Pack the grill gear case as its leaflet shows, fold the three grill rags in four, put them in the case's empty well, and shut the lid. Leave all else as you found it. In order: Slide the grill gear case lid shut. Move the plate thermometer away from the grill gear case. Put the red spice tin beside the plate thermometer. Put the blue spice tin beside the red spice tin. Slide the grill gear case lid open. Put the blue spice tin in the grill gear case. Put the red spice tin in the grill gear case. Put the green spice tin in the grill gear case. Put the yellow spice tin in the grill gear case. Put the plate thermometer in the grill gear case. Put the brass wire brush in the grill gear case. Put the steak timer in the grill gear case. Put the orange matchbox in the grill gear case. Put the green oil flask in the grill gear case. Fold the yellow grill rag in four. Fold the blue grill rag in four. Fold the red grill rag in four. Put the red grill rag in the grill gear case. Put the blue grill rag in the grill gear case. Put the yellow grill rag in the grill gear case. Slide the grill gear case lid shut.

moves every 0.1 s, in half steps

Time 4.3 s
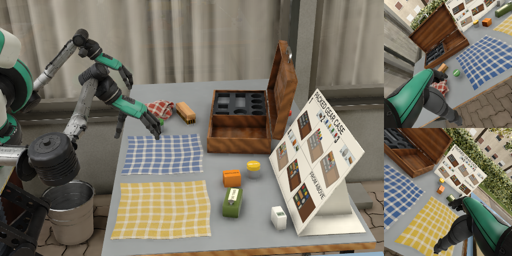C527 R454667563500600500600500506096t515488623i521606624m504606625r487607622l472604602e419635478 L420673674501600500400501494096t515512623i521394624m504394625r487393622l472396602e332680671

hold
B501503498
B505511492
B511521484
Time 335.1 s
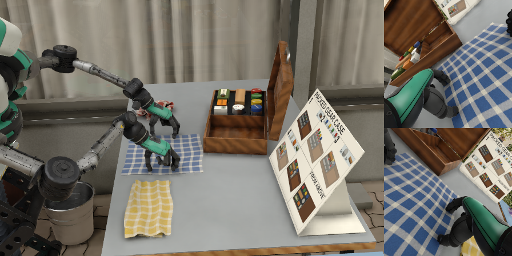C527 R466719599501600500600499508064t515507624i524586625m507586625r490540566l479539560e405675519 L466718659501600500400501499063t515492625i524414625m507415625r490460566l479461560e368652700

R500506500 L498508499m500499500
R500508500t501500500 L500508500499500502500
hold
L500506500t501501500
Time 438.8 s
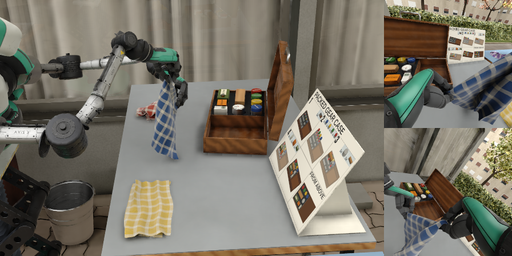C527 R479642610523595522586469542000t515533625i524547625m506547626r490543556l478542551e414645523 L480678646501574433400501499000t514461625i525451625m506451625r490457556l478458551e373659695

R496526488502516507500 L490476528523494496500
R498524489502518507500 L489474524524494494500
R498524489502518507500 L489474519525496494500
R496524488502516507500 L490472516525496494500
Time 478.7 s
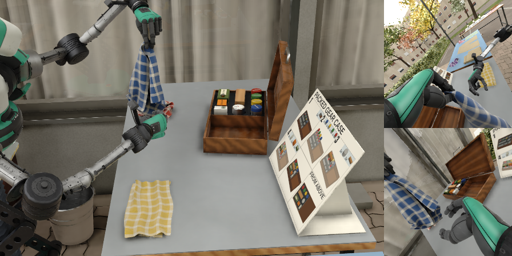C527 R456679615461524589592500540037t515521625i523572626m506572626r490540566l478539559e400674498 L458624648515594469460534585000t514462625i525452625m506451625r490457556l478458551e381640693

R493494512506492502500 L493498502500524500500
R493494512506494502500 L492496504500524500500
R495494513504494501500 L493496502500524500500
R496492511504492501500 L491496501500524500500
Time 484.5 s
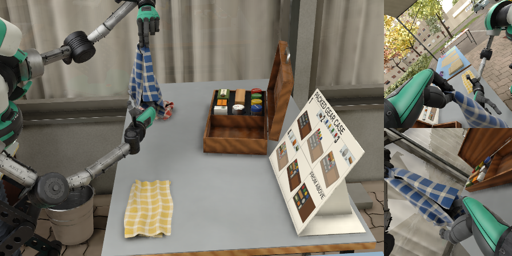C527 R443679648451482585587500550037t515521625i523572626m506572626r490540566l478539559e391693532 L455623649504594466491534594000t513462625i525452625m506451626r490457556l478458551e389636685

hold
hold
hold
Rt500501500i500498500m500498500
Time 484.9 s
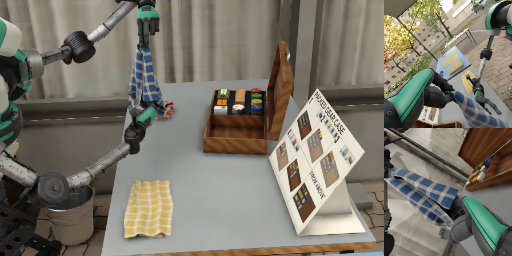C527 R443679648451482585587500550037t515521625i523572626m506572626r490540566l478539559e391693532 L455623649504594466491534594000t513462625i525452625m506451626r490457556l478458551e389636685

Rt500505500i500494500m500494500
hold
Rt500505500i500494500m500494500
Rt500505500i500494500m500494500
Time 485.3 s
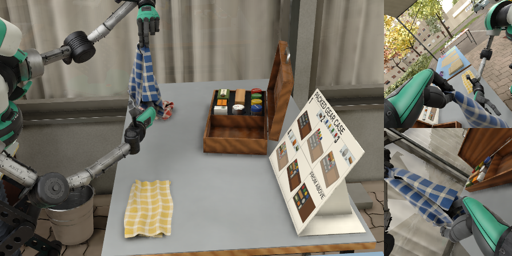C527 R443679648451482585587500550025t515526625i523566626m506566626r490540566l478539559e391693532 L455623649504594466491534594000t513462625i525452625m506451626r490457556l478458551e389636685

Rt500505500i500494500m500494500
Rt500505500i500494500m500494500
Rt500505500i500493500m500494500
Rt500505500i500493500m500494500
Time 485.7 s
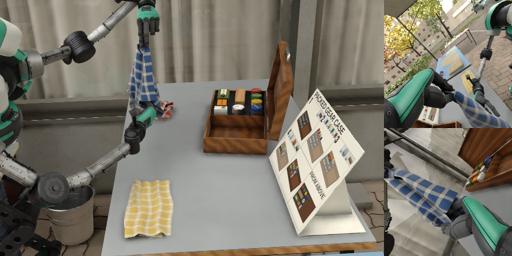C527 R443679648451482585587500550011t515532625i523558626m506558626r490540566l478539559e391693532 L455623649504594466491534594000t513462625i525452625m506451626r490457556l478458551e389636685

Rt500505500i500493500m500494500
Rt500505500i500493500m500494500
Rt499505500i500493499m500494500
Rt499505500i500493498m500494499
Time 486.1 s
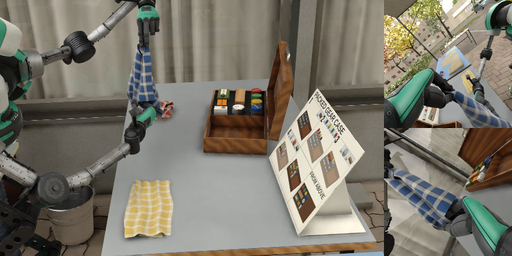C527 R443679648451482585587500550000t515537625i524550626m506551626r490540566l478539559e391693532 L455623649504594466491534594000t513462625i525452625m506451626r490457556l478458551e389636685

Rt500506500m500495500
Rt500508499m500496499
Rm500497499
Rt501511496i498495498m499494496r500500499l500500499
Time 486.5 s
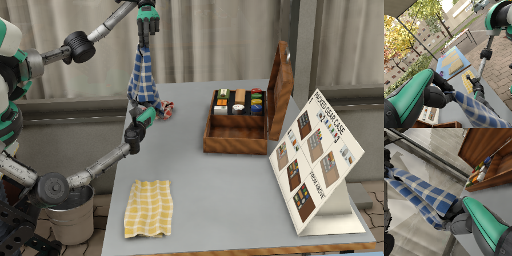C527 R443679648451482585587500550000t515538626i525549625m507551627r490540566l478539559e391693532 L455623649504594466491534594000t513462625i525452625m506451626r490457556l478458551e389636685

Rt502517494i497493497m499491495r500500497l501500497
Rt502519493i496491497m499490495
Rm499490495r500500497
Rr500500497l501500498
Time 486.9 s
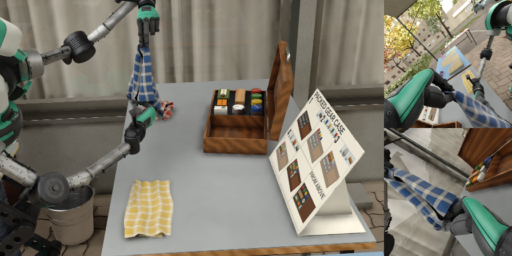C527 R443679648451482585587500550000t514538625i523548625m508549626r490540562l479539557e391693532 L455623649504594466491534594000t513462625i525452625m506451626r490457556l478458551e389636685

Rl501500498
Rr500500497l500500498
Rr500500497l500500498
Rl500500498
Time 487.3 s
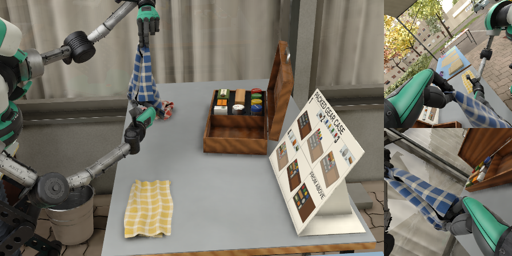C527 R443679648451482585587500550000t514538625i523548625m508549626r491540559l479539554e391693532 L455623649504594466491534594000t513462625i525452625m506451626r490457556l478458551e389636685

Rr500501498l500501498
hold
Rr499501498l500501499
Rr499501499l500501499
hold
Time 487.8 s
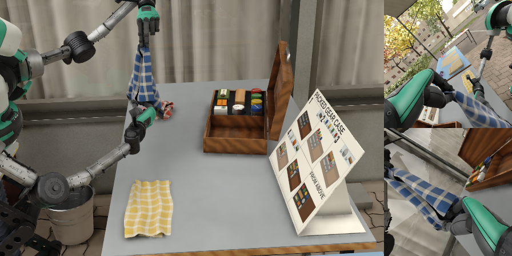C527 R443679648451482585587500550000t514538625i523548625m508549626r490541557l479541552e391693532 L455623649504594466491534594000t513462625i525452625m506451626r490457556l478458551e389636685

Rr500502499l500501499
hold
hold
R498498499 L500500500499496502500
R500496500 L498500499499490502500
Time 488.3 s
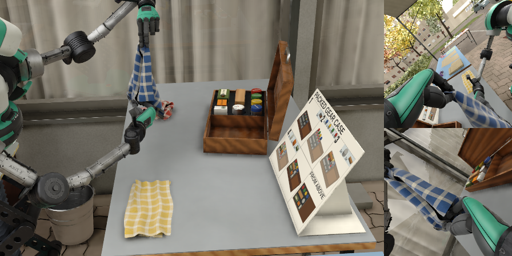C527 R443679648451482585587500550000t514538625i523548625m508549626r490543556l478542551e391693532 L455623649504594466490534593000t513462625i525452625m506451626r490457556l478458551e389636685

R500496500 L498498499499486502500e483504517
R500496500 L497498501499484502500
R500496500498502499500 L499500502501482503500
R502498501494502498500 L502504501500480504500
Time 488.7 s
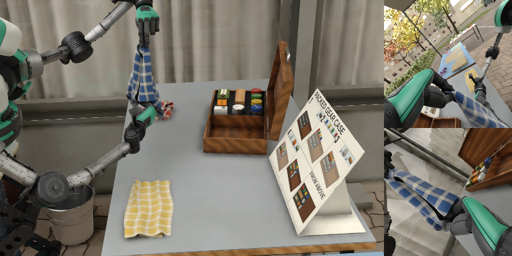C527 R443678648452483586587500549000t514538625i523548625m508549626r490543556l478542551e391692531 L455623649506594467479534592000t513462625i525452625m506451626r490457556l478458551e385637688

R503500497492502497500 L504506500500476504500
R505502491491504497500 L504506501499474504500
R506504483487504495500 L504508501499474502500
R506502479486504493500 L504510501500472504500
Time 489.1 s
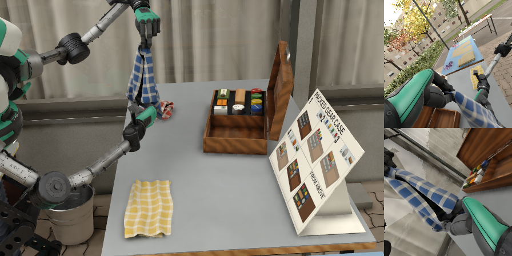C527 R444679647453490588588501547000t514538625i523548625m508549626r490543556l478542551e394690527 L456625649509594468462533586000t513462625i525452625m506451625r490457556l478458551e381640692

R508504473483506494500 L506510502500472504500
R507502469483506494500e531460445 L506512502500470504500
R508502467481506493500 L508512503500468504500
R509502465480506491500 L508514501500468506500
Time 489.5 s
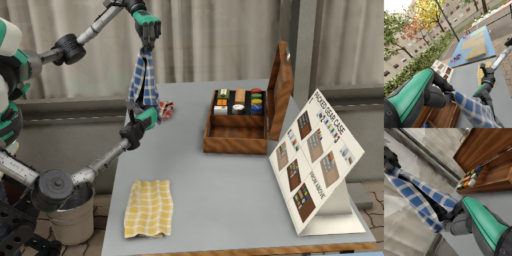C527 R446680641457503590590503543000t514538625i523548625m508549626r490543556l478542551e400682516 L457627650512595470443531576000t513461625i525452625m506451625r490457556l478458551e376641696

R509502463478506490500 L508514501500468506500
R510500461477506492500 L508514503500468504500
R511498459477506492500 L508516503500468504500
R511496457476506491500 L509518503500466504500e476496514
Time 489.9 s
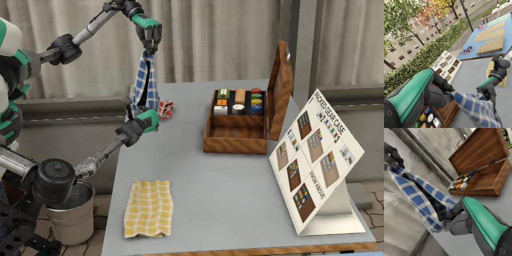C527 R449681633462519591592503538000t514538625i523548625m508549626r490543556l478542551e406667505 L459630650515595473426529561000t514461625i525452625m506451625r490457556l478458551e372642699

R511494457476506491500 L509518503500466504500
R511492457474508490500 L509516503500468504500
R513490458474508490500 L509518503500468506500
R518486456472508490500 L512518502500468506500
